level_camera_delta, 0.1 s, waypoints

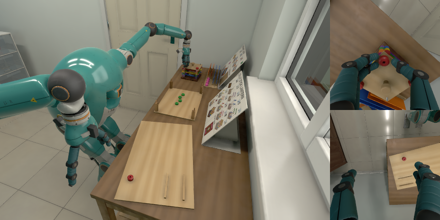R -204 415 343, 0 100 0, 31 0 95, 126, tips 0 -75 146, 12 74 147, -12 74 147. L 182 542 1461, 0 100 0, -27 0 96, 27, tips 0 23 145, 12 -22 146, -12 -22 146. Base. Camera 666, 2 57 82, 100 -3 0

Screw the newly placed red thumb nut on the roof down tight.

R500500500 L499500499499445500499t500500500i500500500m500500500 B500500500
